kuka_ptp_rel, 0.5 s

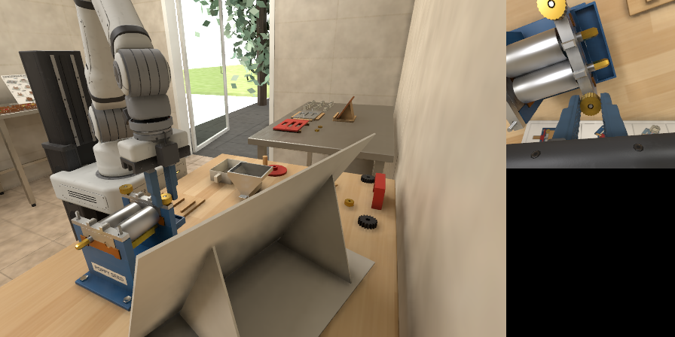R joints 30 15 117 0 48 165, 442 -219 998, 0 1 -100, 26 97 1, 23. Torso joints 498. Base. Camera 786 -554 1245, -39 83 -39, 91 41 -2

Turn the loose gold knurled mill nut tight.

PTP_REL {A1 -0.05, A2 0.10, A3 -0.10, A4 -0.09, A5 0.06, A6 0.57}
GRIP(38.3)
